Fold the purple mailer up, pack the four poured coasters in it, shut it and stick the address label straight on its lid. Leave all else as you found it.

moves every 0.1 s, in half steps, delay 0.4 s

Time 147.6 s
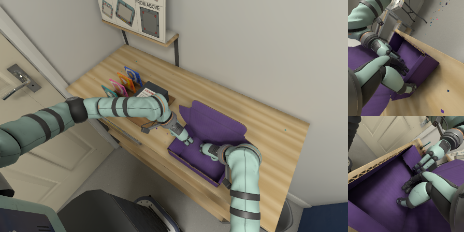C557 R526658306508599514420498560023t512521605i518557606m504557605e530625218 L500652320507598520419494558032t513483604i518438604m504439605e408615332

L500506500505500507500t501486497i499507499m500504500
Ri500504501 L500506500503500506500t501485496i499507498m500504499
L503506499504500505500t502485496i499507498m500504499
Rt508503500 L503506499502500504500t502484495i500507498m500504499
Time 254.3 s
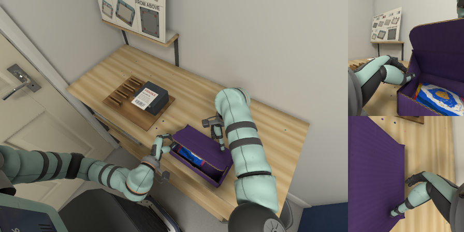C557 R533640312509580440488561579077t512495605i518584605m503584605e532588247 L494642314571554544529535411000t525461602i518452606m503462602e400646291

L498496499t500501500i500498500m500498500
Lt500501500i500497500m500497500
R499500497 L497494498t499502500i500497500m500496501
R500504496502504501500t502501499 L487486486501506503500t494511501i500492500m499488502
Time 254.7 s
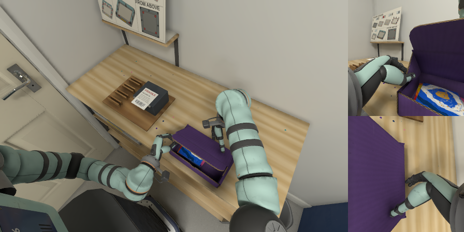C557 R533641311508579440490561579077t512495605i518584605m503584605e533588247 L494642315571554544528535411000t525463603i517451606m503462602e400646292

R499506495502506501500 L480478475500514504500t491520501i500489499m500484502
R497506494507502499500 L475476474499516511500t489518501i500492499m500484502
R496504495512496500500 L475476483499518518500t492510500
Rt503504501 L480482498498516524500m500494501
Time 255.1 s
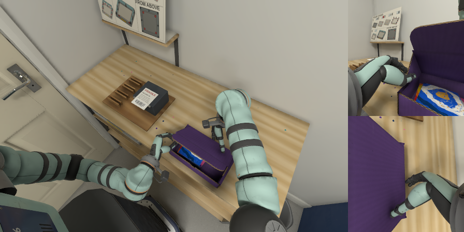C557 R533641311507579440491561579078t512494604i518584605m503584605e533588247 L493641314572555543527535411000t525465603i517448606m503458603e399647290

Rt503504501 L482486511496514528500t498500500
Rt503504501 L482488515494514527500
Rt502505502 L482488515496514528500
L485486514496514528500
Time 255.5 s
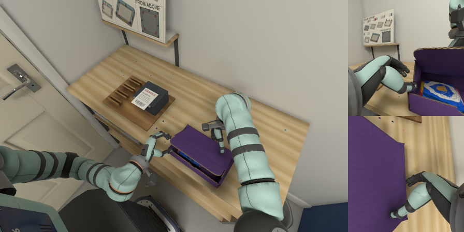C557 R533642311507582443491557581078t512493603i518584605m503584605e535590244 L488637310570563534512536408030t514482604i517439605m503441605e394647292

Rt502506502 L486486513496514528500e511494513
L484488512496514528500e514494512
R499502497504500500500t503506501 L485488510496514528500e517496507
R496504495515500502500t503506501 L493488501498520524500
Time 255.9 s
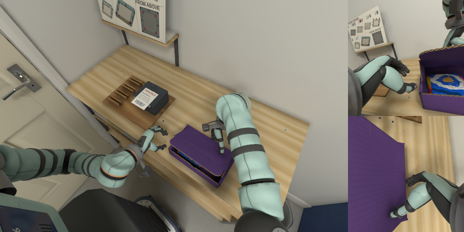C557 R533643311507582443491557581079t512493604i518584605m503584605e535590244 L484636313558578524494533406031t513482604i517439605m503439605e393646295

R495506493526502503500t502507501 L500488491501528519500
R496508491529502505500t503508502 L502490488502530517500
R495508493530500503500 L504488489502530517500
R495508493530498503500t502509502 L504488489502530517500e516488525
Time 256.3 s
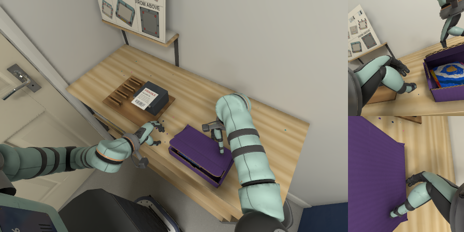C557 R533643311507583445490555583079t513493604i518584605m503584605e535590244 L480634315543589515476527407031t513482604i517439605m503439605e395645297

R496508495528496504500 L502490488500530516500e516488525
R498506496517498503500 L504490489502530517500e516488521
Rt500509502 L505490487502530517500e516486521
L506492485500532516500e515484522
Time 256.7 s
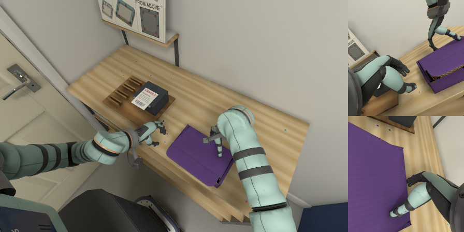C557 R532645310504593464489537592078t514493604i518584605m503584605e541595234 L481632313533594507452523416031t513482604i517439605m503439605e397643301

L505494487503532515500
L506494485504532514500
Rt500508501 L508496482505532512500
Rt499508501 L509498480506532510500
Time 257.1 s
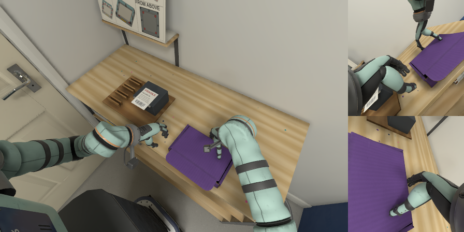C557 R531645310503596473487528595077t514494605i518584605m503584605e544599228 L482630310521598502430516430031t513482604i517439605m503439605e401640306

L511500481504534509500
Rt499508501 L512502479505534507500
L512504479508534507500
L513504477507534504500
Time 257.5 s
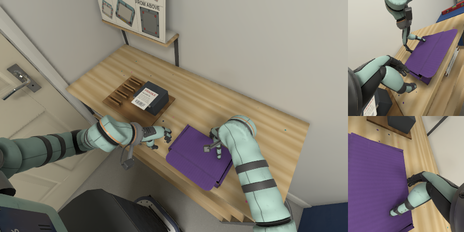C557 R531646310503596472487528595077t514495605i518584605m503584605e544599228 L483630306511599501414510450031t513482604i517439605m503439605e404637311

L513506477507534504500e504484521
Rt499507501 L514506476507534504500e506482522
L514508476508534502500
Rt499506501 L516508477508534502500
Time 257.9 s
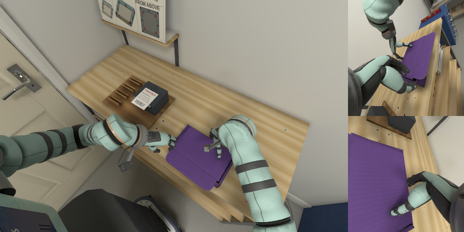C557 R531646310503596472488528595076t513496605i518584605m503584605e544599228 L487632301506600505403507478031t513482604i517439605m503439605e406633315

L516508477506534501500
L515510474507534499500
L515510474507534499500
Rt499505501 L516510477509534500500
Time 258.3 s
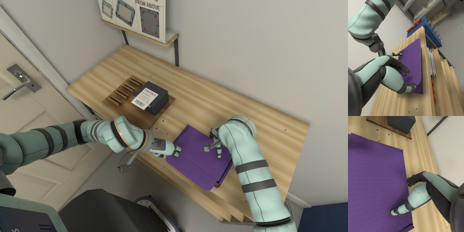C557 R531646310503596472488528595075t513496605i518584605m503584605e544599228 L489634297505599510400505502031t513482604i517439605m503439605e407630318

L516508477509534500500
L515508474506534501500
L514508476506532501500e519500495
L508504486504520500500
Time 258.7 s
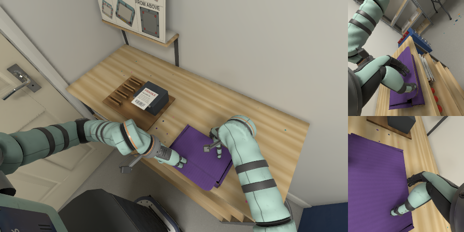C557 R531646310503596473488528595075t513496605i518584605m503584605e544599228 L494637291508599515405503532031t513482604i517439605m503439605e411629319

Rt499504501 Li501500500
hold
L498498499
Rt499503500
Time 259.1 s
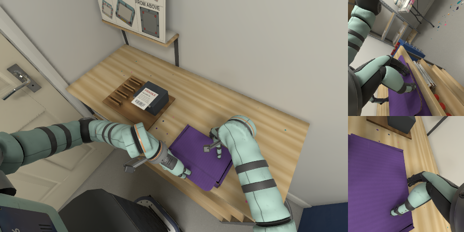C557 R531646310503596473488528595075t513496605i518584605m503584605e544599228 L497639287510598518414500551031t513482604i517439605m503439605e414628319

hold
L499498497
L501498498
Rt500503500
Li499500500
Rt500502500
Li499500501
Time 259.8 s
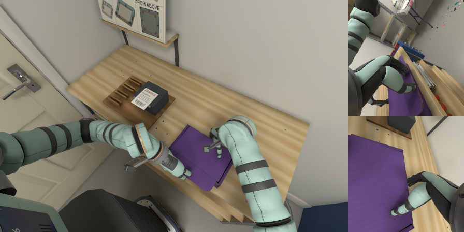C557 R531646310503596473488527595075t513496605i518584605m503584605e544599228 L497639286511598518414500552031t513482604i518440605m503439605e414628318

L498508499
L498526499
Rt500501501 L498538496
Rt500499501 L498536496i500499500
R498496499498500499500t500498500 L497532498
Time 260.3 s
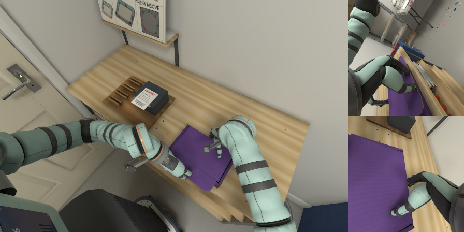C557 R531646310503596473488527595076t513496604i518584605m503584605e544599228 L497639286511598518415500552031t513482604i517440605m503439605e414628318

R498496499496502500500 L497534498i501499500
R500496500496502500500 L497538501
R500496500 L499538502m501498502
R500496500498500499500 L499528502
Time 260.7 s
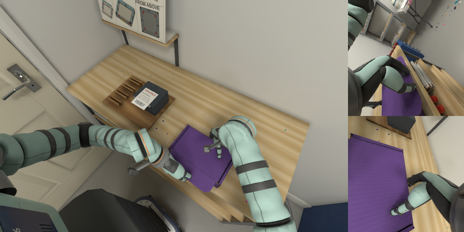C557 R532646310503596473488527595075t513496605i518584605m503584605e544599228 L497646286511598517414501552031t513482604i517440606m503439605e411632316

R500496500497500498500 L499516502m500496502
R498496499494500499500 L502504504
R499494497491502500500i500498500 L505496507m499498501
R500494500487502499500 L506490510
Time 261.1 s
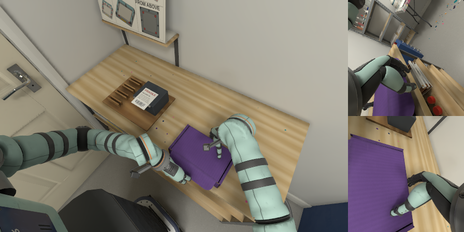C557 R532646310503595470489530595076t513496605i518584605m503584605e544599229 L497654286511598518415500552030t513482604i518439606m504441605e408634313

R500494500483500497500i500495501 L508484514
R500492500480500498500i501493502 L510478515m499500500e515490506
R500492500479500497500i502491503 L511474518e517490507
R500492500479498497500i502489503 L512470519m498501499
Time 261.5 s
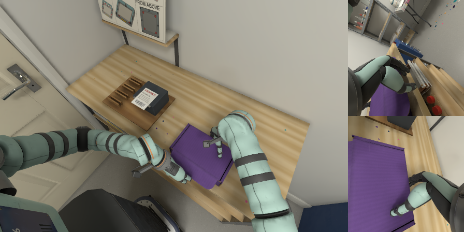C557 R532645310504594465490535593078t513495604i517588604m503584605e543597231 L498655287511598517415500552032t513482604i518439606m504438606e408635313

R498494499480498498500i503487504 L512470519
R499496497482500499500i503485504 L510468515m498502499
R500496496482502499500i503485504 L506466510m498501500
R501494494488502498500i503486503 L506468510m498501500
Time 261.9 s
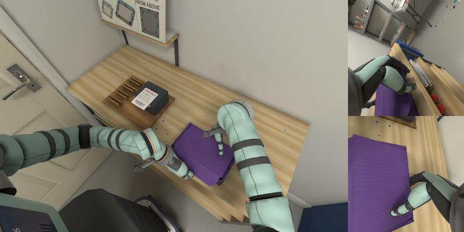C557 R533644311505587452491549587080t513496605i515591603m503584605e539593238 L500651290511598517415500553032t513482604i518439606m505438606e410633314

R499494495 L509478512
L511486513
R498496496499498502500i502492501 L511492513
R496498495505498503500i502493501 L506494510
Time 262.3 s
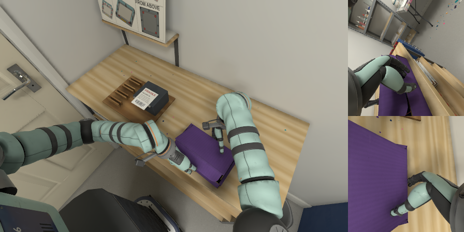C557 R533643311505580441493559580076t513496605i517584605m503584605e534589245 L502645292511598517415500552031t513482604i518439606m504439605e414629318

R494500494515496502500i502494501 L501494505
R492502493522496501500i501496500
R492502491524498502500i501497500
R493506489523500504500i501499500 L499496497
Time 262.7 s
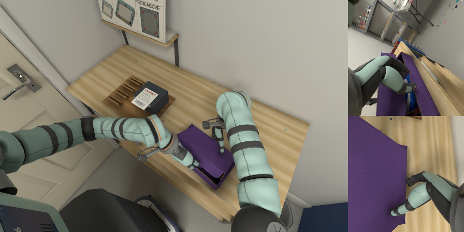C557 R533643311505580440493560580074t513495604i518580606m503584605e533589246 L504643295511598517415500552031t513482604i518439606m503440605e416627319

R496510491523500504500i501501500 L499494497m499499500
R497512494521498503500t502506502i501503500 L497492494
R497510494519496504500t502508502i501503499 L493488489
R499510495519496504500i500504499 L486480488m500498500
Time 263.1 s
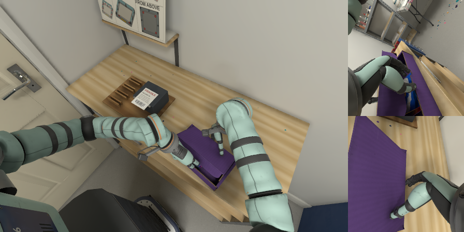C557 R532643311506588453491547588078t511491603i518577606m503584605e539592239 L504643296511598518415500552031t513482604i518439606m503440605e416627320

R499510495517498503500t501511503 L482474492
R498508496512498502500t501511503i500503500 L487476506
Rt500511502i499502500 L497486533e493492508
R498502499504500500500t500511502 L502504540m500501500
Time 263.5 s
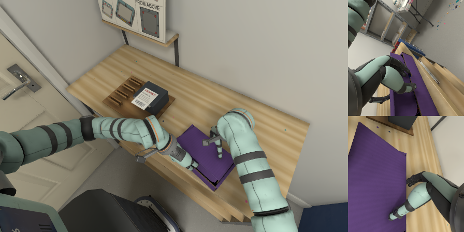C557 R532644310504594466489534593080t513489603i519580606m503584605e543596232 L502641293511598518415500552030t513482604i518439606m503440605e416627320

L503524527
Rt500509502 L503530511
Rt500507501 L502522504
R504482498502508501500t500504500 L500514500
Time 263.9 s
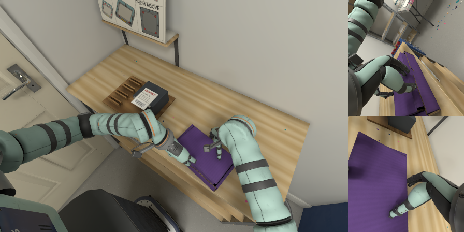C557 R532646310504596472488528595078t514493604i518584605m503584605e544599228 L501638297511598518415500552031t513482604i518439606m503439605e414625322

R511456497502522501500t500501500 L500512500
R516442488500518500500t500495499 L499514502
R523444472500496500500t500493499 L498514503m501499500
R525456464502478501500t500494499 L496496502i500498500
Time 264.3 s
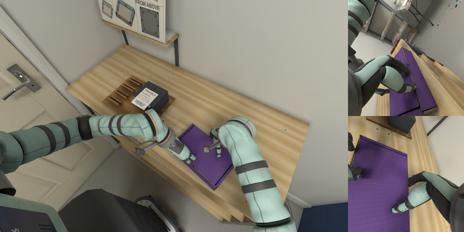C557 R532646310503596473489527596070t513502606i517585605m503584605e544599228 L501643300511598517415500552030t513482604i518440605m503440605e412627321

R523470465502468501500t500496499 L491464500501498503500i500497500
R520476465500464500500 L485438498498492496500
R516476463502464501500 L476432498492484491500i500500501e488490514
R514476460502464501500 L472442500486478488500i500501500e479502504
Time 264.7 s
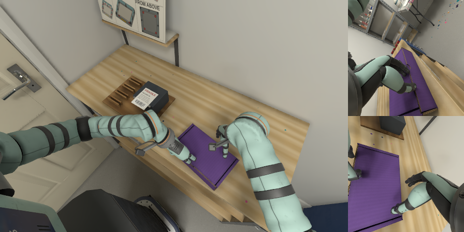C557 R536634306502597474493526596074t513498605i518584605m503584605e548593224 L501643300512598517415501552030t513482604i518440605m503440605e412627320

R516476461500462500500 L473454503485476487500e474508501
R513484473500472500500 L475460504485476487500e473510499
R506492490500488500500 L476464505485476487500
L477466503485476487500
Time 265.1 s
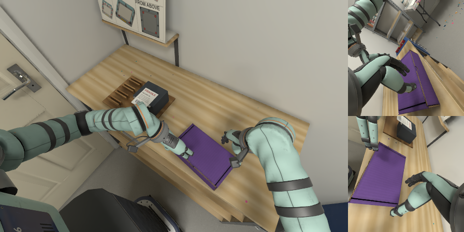C557 R541630298508597477467524591076t513495604i518584605m503584605e552592217 L498632300515598514411507544032t513482604i518438606m504439605e411624324

L476466502485476487500
R497498498 L475464504486476485500
L476464502486476485500
L481474501490482490500
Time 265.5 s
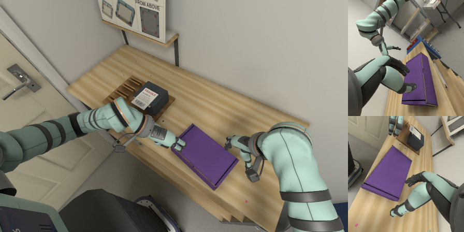C557 R543627294512597479452524584076t513495604i518584605m503584605e553591213 L493623301523597505405521525031t513482604i518439605m504439605e404626323

L491488500496492495500
L498496499498498499500
hold
hold
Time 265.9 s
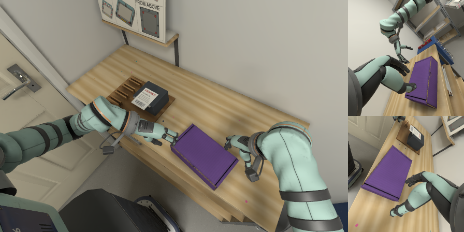C557 R543627294512597479452524584076t513495604i518584605m503584605e553591213 L488616301533594500406533505031t513482604i518439605m504439605e399629322

hold
hold
R497496498
hold
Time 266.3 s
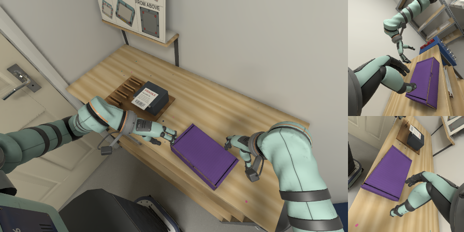C557 R543627294512597479452524584076t513495604i518584605m503584605e553591213 L488616302534594499406534502031t513482604i518439605m504439605e398630321

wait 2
L498504503501496503500
L494520515502484508500e491496504
L488542533506468513500e477490512
L480560551510452515500e466482520
L467570571515438511500e455472527
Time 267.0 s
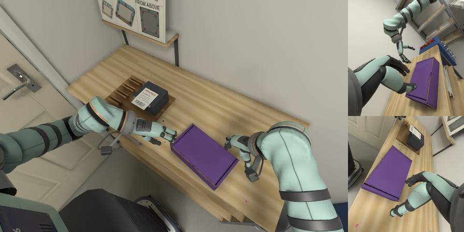C557 R543627294512597479452524584076t513495604i518584605m503584605e553591213 L488616302534594499406534502031t513482604i518439605m504439605e398630321

L450570584523430504500e445464531
L434562591530428492500e439458530
L421546593537432480500e434450527
L412526586542444466500e434444522
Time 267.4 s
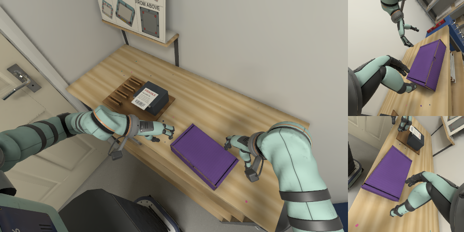C557 R543627294512597479452524584076t513495604i518584605m503584605e553591213 L484627312523596513407526475031t513482604i518439605m504439605e393627323

L409506568544460459500e435442518
L411490546542478455500e439442514
L419480525537494455500e447444509
L430478506531504458500e453450505
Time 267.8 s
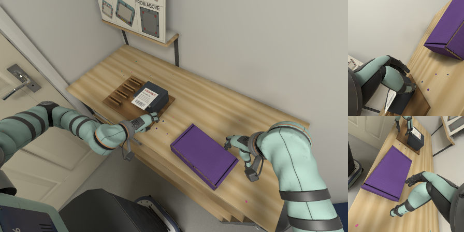C557 R543627294512597479452524584076t513495604i518584605m503584605e553591213 L469639333518587546433545440031t513482604i518439605m504439605e379618330

L443478495522510466500e465460501
L459482491514512476500e475470500
L477490492508508486500e487484499
L491494495
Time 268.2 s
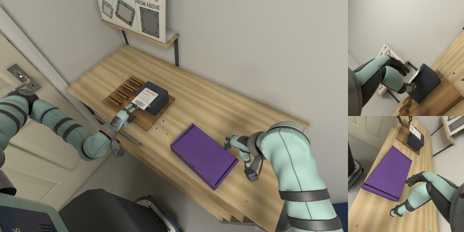C557 R543627294512597479452524584076t513495604i518584605m503584605e553591213 L451637343536560571463579452031t513482604i518439605m504439605e365605333

hold
hold
hold
hold
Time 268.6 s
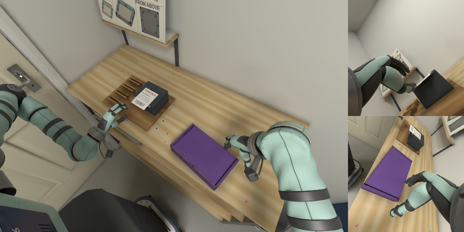C557 R543627294512597479452524584076t513495604i518584605m503584605e553591213 L444633341550547573473588462031t513482604i518439605m504439605e359598333

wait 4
L511514518t500496500i500504500m500504500
L525530537
L531526543i500504500m500504500
L530516540t500496500i500504500m500504500e527502513
L525508533i500504500m500504500e525498512
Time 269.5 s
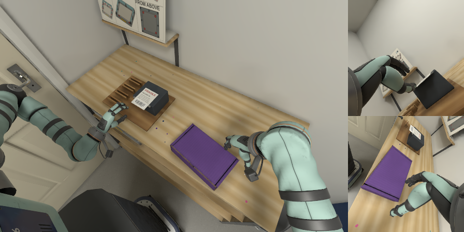C557 R543627294512597479452524584076t513495604i518584605m503584605e553591213 L444633341550547573473588461031t513482604i518439605m504439605e359598333

L520502525t499497500i500504500m500504500
L512498519t499497500i500504500m500504500
L507498511t500497500i500504500m500504500
Lt500496500i500504500m500504500
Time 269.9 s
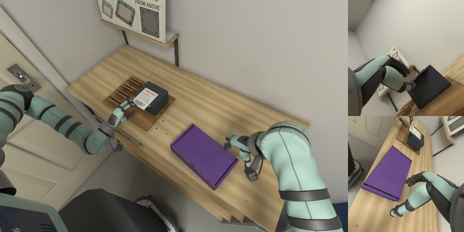C557 R543627294512597479452524584076t513495604i518584605m503584605e553591213 L450640351550547573473588462022t513478604i518444605m504444605e364600334

Lt500496500i500504500m500504500
Lt500496500i500505500m500504500
Lt500496500i500505500m500504500
Lt500496500i500505500m500505500
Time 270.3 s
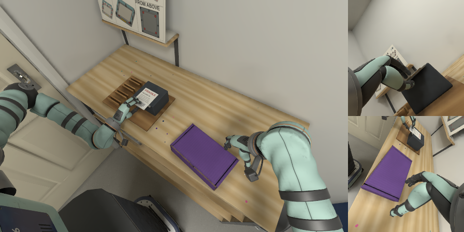C557 R543627294512597479452524584076t513495604i518584605m503584605e553591213 L453640356550547573473588462014t513475604i518449605m504449605e367600336

Lt500496500i500504500m500505500
L500498500t500496500i500500499m499500500
L500498500t500498499i500503499m500501499
Lt501494498i500505498m500502498
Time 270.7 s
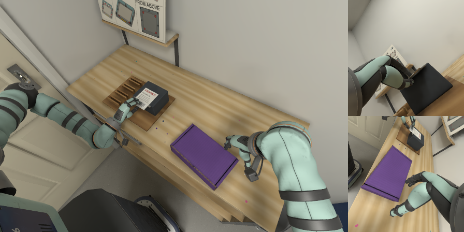C557 R543627294512597479452524584076t513495604i518584605m503584605e553591213 L454640356550547573473588461004t513470604i518454606m504454605e367600336

L500496500t501491496i499509497m500505498
L498494496t501490497
L496488491t501491497
L489470482
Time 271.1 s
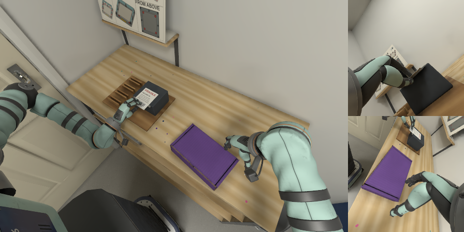C557 R543627294512597479452524584076t513495604i518584605m503584605e553591213 L453640356550547573473588462002t513468605i518454606m503454606e367600336

L485448470
L486426453t501492497i500507497m501504498e484468504
L498418446501502498500e496474507
L535438446501506498500e525504509
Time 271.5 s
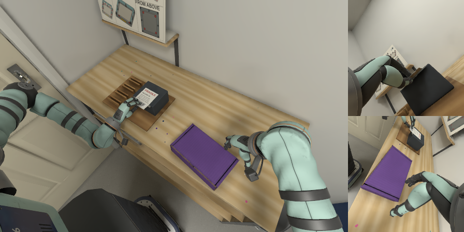C557 R543627294512597479452524584076t513495604i518584605m503584605e553591213 L453639356550547573473588462000t513467604i517456605m503456605e366599336

L570466450503508499500i499506498e558536512
L588486456503510499500e577548510
L593498459502512497500e587548506
L592502456502512497500e590546500
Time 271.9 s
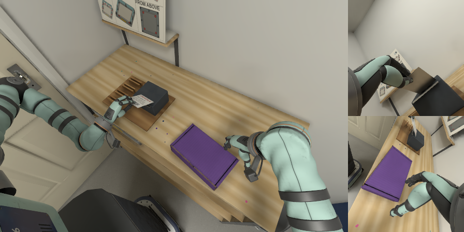C557 R543627293512597479452524584076t513495604i518584605m503584605e553591213 L452624345551547572473588461000t513466604i518458605m504457605e365594337

L589504449503510499500e591542494
L586506443503508499500e591540485
L581508438501508498500e591540478
L577512433501506498500e587540469
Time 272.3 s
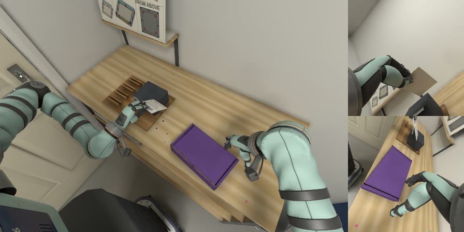C557 R543627294512597479452524584076t513495604i518584605m503584605e553591213 L470621337556546569472589464000t513466604i518458605m504457605e378603338

L573514429503504499500e586542459
L567514423502504497500e581540452
L562516420e576538444
L560516419501502498500e573532436
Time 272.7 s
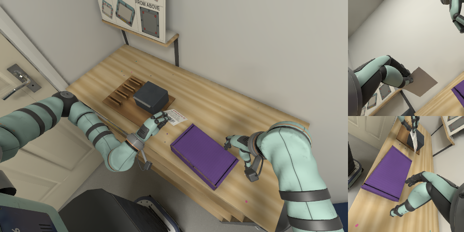C557 R543627294512597479452524584076t513495604i518584605m503584605e553591213 L489623325561544566471590467000t513466604i518458605m504457605e399613335

L554514422503502499500e565524438
L530508451e540512463
hold
hold
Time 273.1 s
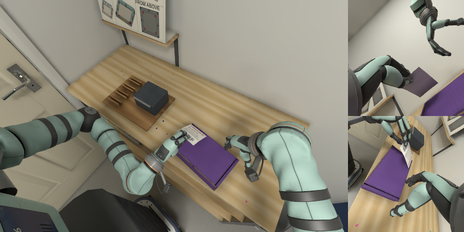C557 R543627294512597479452524584076t513495604i518584605m503584605e553591213 L505627308562542566472591469000t513466604i518458605m504457605e417622323

hold
L497496501
hold
hold
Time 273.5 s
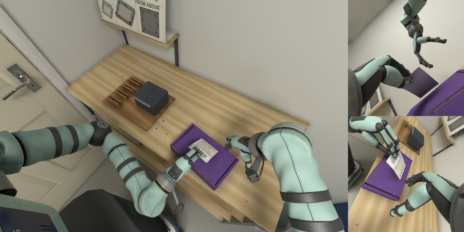C557 R543627293512597479452524584076t513495604i518584605m503584605e553591213 L513629297563541566472591471000t513466604i518458605m504457605e426626315

hold
L497496501
hold
hold
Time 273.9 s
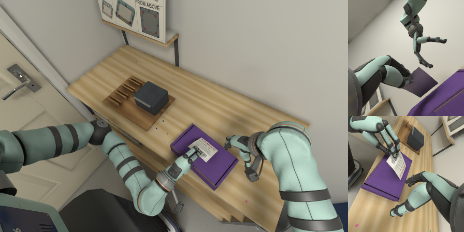C557 R543627294512597479452524584076t513495604i518584605m503584605e553591213 L513629298563541566471591471000t513466604i518458605m504457605e426626315

hold
R478508515500504500500t500507500i500494500m500495500 L496524500497502501500
R457518531500510500500t500512500i500489500m500489500 L492548498495504504500
R451520537500512500500t500513500i500489500m500488500 L493542501494502506500t500491497m500502499
R451518537500512500500t500512500i500489500m500488500 L496526500494500506500
R456522533501510498500t500513500i500489500m500488500 L498518499495500504500e501498498
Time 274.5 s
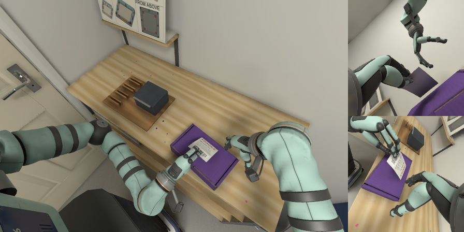C557 R543627294512597479452524584076t513495604i518584605m503584605e553591213 L513629298563541566471591471000t513466604i518458605m504457605e426626315

R462526527501508498500t500506500i500489500m500489500 L498514499495500504500e502498501
R471532518502506501500t500504500i500495500m500495500 L498508499
R480538511t500503500i500496500m500496500
R488534505
